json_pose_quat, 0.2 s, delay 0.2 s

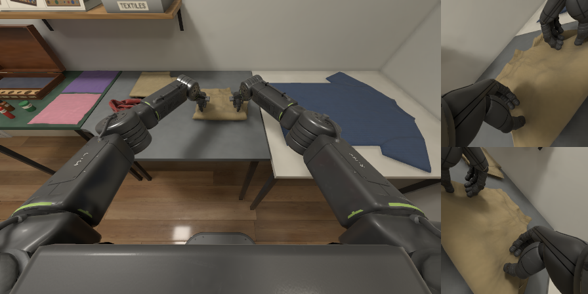R 730 -82 35, 0 0 -100, 97 25 0, 21, tips 12 22 105, 17 56 105, 4 56 105, -11 57 102, -23 59 92. L 729 92 34, 0 0 -100, -97 25 0, 21, tips 13 -23 104, 17 -56 105, 3 -57 105, -10 -57 102, -23 -59 92. Base. Head 0 54. Camera 128 0 534, 58 0 -82, 0 -100 0
{"right": {"position": [0.730, -0.082, 0.035], "rotation": [0.002, -0.612, -0.791, -0.002], "gripper": 0.021, "thumb": [0.012, 0.022, 0.105], "index": [0.017, 0.056, 0.105], "middle": [0.004, 0.056, 0.105], "ring": [-0.011, 0.057, 0.102], "little": [-0.023, 0.059, 0.092]}, "left": {"position": [0.729, 0.092, 0.034], "rotation": [0.001, 0.614, -0.790, 0.000], "gripper": 0.021, "thumb": [0.013, -0.023, 0.104], "index": [0.017, -0.056, 0.105], "middle": [0.003, -0.057, 0.105], "ring": [-0.010, -0.057, 0.102], "little": [-0.023, -0.059, 0.092]}, "base": [0.000, 0.000, 0.000], "head": [0.002, 0.950]}

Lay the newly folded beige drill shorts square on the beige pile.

{"right": {"position": [0.730, -0.082, 0.023], "gripper": 0.022, "index": [0.017, 0.057, 0.105]}, "left": {"position": [0.729, 0.092, 0.022], "thumb": [0.013, -0.022, 0.104], "middle": [0.003, -0.056, 0.105], "little": [-0.023, -0.059, 0.091]}}
